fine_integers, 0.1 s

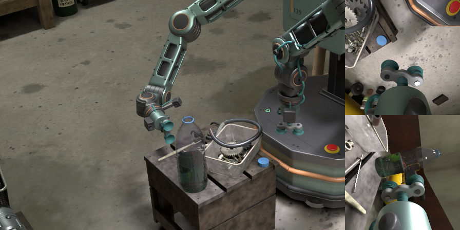R 630 -86 398, 17 99 0, -1 0 100, 40. L 390 180 433, 0 0 -100, -71 71 0, 40. Camera 1334 1144 1353, -43 -73 -53, -83 55 -9
62965,-8637,39788,1754,21308,21299,4000,38956,17996,43261,-11965,28994,52,4000

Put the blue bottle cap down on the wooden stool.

done
